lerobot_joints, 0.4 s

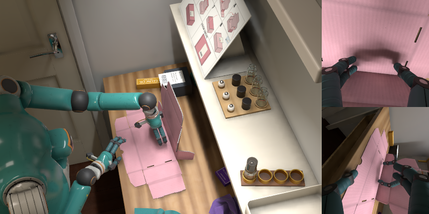R joints -1 6 -41 121 -6 -46 3, 363 58 63, 72 54 -44, 34 27 90, 80, tips 0 -49 146, 12 48 147, -12 48 146. L joints 56 14 -28 71 31 -98 -57, 550 88 30, 12 -1 -99, 6 100 -1, 85, tips 0 51 145, 12 -51 148, -12 -50 147. Torso joints 479. Base. Camera 208 -948 1595, 21 58 -79, 91 -40 -6
{"right_j1.pos": -1.3, "right_j2.pos": 5.6, "right_j3.pos": -40.8, "right_j4.pos": 121.2, "right_j5.pos": -6.2, "right_j6.pos": -45.6, "right_j7.pos": 2.8, "right_grip.pos": 64, "right_thumb_x.pos": 0.0, "right_thumb_y.pos": -49.2, "right_thumb_z.pos": 145.6, "right_index_x.pos": 11.5, "right_index_y.pos": 48.3, "right_index_z.pos": 146.6, "right_middle_x.pos": -11.5, "right_middle_y.pos": 47.8, "right_middle_z.pos": 146.4, "left_j1.pos": 55.5, "left_j2.pos": 13.9, "left_j3.pos": -27.6, "left_j4.pos": 70.6, "left_j5.pos": 30.5, "left_j6.pos": -97.9, "left_j7.pos": -56.7, "left_grip.pos": 67, "left_thumb_x.pos": 0.0, "left_thumb_y.pos": 51.0, "left_thumb_z.pos": 145.5, "left_index_x.pos": 11.5, "left_index_y.pos": -51.4, "left_index_z.pos": 147.8, "left_middle_x.pos": -11.5, "left_middle_y.pos": -49.9, "left_middle_z.pos": 146.6, "t1.pos": 479.1, "forward.pos": 0.0, "left.pos": 0.0, "turn_left.pos": 0.0}

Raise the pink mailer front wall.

{"right_j1.pos": -0.7, "right_j2.pos": 6.0, "right_j3.pos": -40.7, "right_j4.pos": 120.8, "right_j5.pos": -5.2, "right_j6.pos": -45.7, "right_j7.pos": 2.8, "right_grip.pos": 63, "right_thumb_x.pos": 0.0, "right_thumb_y.pos": -48.9, "right_thumb_z.pos": 145.6, "right_index_x.pos": 11.5, "right_index_y.pos": 47.8, "right_index_z.pos": 146.2, "right_middle_x.pos": -11.5, "right_middle_y.pos": 48.2, "right_middle_z.pos": 146.4, "left_j1.pos": 56.4, "left_j2.pos": 14.1, "left_j3.pos": -27.5, "left_j4.pos": 68.9, "left_j5.pos": 30.7, "left_j6.pos": -97.6, "left_j7.pos": -57.1, "left_grip.pos": 67, "left_thumb_x.pos": 0.0, "left_thumb_y.pos": 50.7, "left_thumb_z.pos": 145.2, "left_index_x.pos": 11.5, "left_index_y.pos": -50.6, "left_index_z.pos": 147.7, "left_middle_x.pos": -11.5, "left_middle_y.pos": -50.0, "left_middle_z.pos": 146.3, "t1.pos": 479.8, "forward.pos": 0.0, "left.pos": 0.0, "turn_left.pos": 0.0}
